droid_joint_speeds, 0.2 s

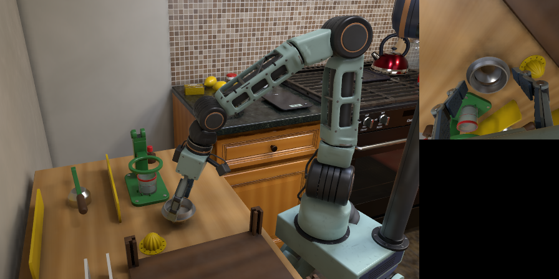R joints -31 -9 -57 129 -20 41 33, 358 -219 59, 20 -21 -96, 73 68 0, 98. Torso joints 219. Base. Camera 711 461 618, -50 -75 -43, -84 55 1

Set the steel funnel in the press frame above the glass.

[0.00, 0.00, -0.01, 0.00, 0.01, 0.00, -0.01, 0.50, 0.000, 0.000, 0.000, 0.00]
